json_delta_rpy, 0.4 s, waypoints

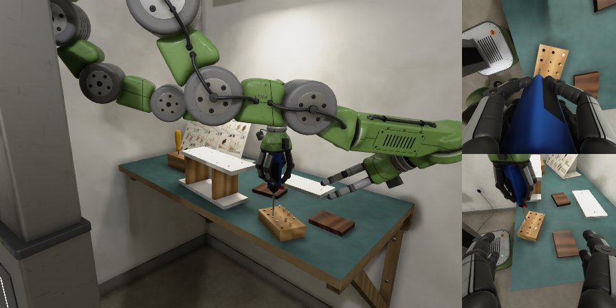R 500 -400 210, 18 78 -60, 97 -22 0, 126, tips 18 -79 144, 18 79 144, -18 78 144, -18 -79 144. L 483 -194 175, -2 -1 -100, 93 -36 -1, 17, tips 21 15 144, 18 -18 145, -18 -17 145, -18 17 145. Base. Camera -273 -617 503, 75 59 -28, 62 -79 0

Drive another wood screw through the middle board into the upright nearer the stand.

{"right": {"position": {"x": 0.0, "y": 0.0, "z": 0.1}, "thumb": {"thumb_x": 0.0, "thumb_y": -0.8, "thumb_z": -0.3}, "index": {"index_x": 0.0, "index_y": 0.3, "index_z": -0.1}, "middle": {"middle_x": 0.0, "middle_y": -0.4, "middle_z": 0.2}, "ring": {"ring_x": 0.0, "ring_y": -0.7, "ring_z": -0.5}}, "left": {"position": {"x": -1.5, "y": 4.5, "z": 53.1}, "rotation": {"roll": -0.3, "pitch": -0.6, "yaw": 0.0}, "grip": 0.02, "thumb": {"thumb_x": -2.0, "thumb_y": -32.0, "thumb_z": -19.0}, "index": {"index_x": -1.0, "index_y": 47.0, "index_z": -33.0}, "middle": {"middle_x": -1.0, "middle_y": 47.0, "middle_z": -35.0}, "ring": {"ring_x": -1.0, "ring_y": -47.0, "ring_z": -33.0}}, "base": {"forward": 0.0, "left": -0.1, "turn_left": 0.0}}
